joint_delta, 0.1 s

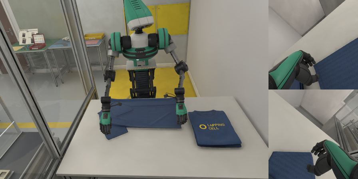R joints 34 13 -10 59 11 -54 9, 632 -270 56, 0 1 -100, 100 -9 0, 41, tips 15 19 124, 21 75 125, 4 75 125, -12 75 122, -28 77 110. L joints 29 28 -30 75 26 -54 17, 584 238 53, 0 0 -100, -100 8 0, 34, tips 15 -22 124, 21 -72 125, 4 -72 125, -12 -72 122, -28 -74 109. Torso joints 372. Base. Camera 1578 -23 977, -85 -4 -53, 1 100 -8

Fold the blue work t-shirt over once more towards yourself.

R498500500502500501500501t500500500i500500500m500500500r500501500l500501500 L499500500500499501501501t500500500i500500500m500500500r500500500l500500500 B500500500
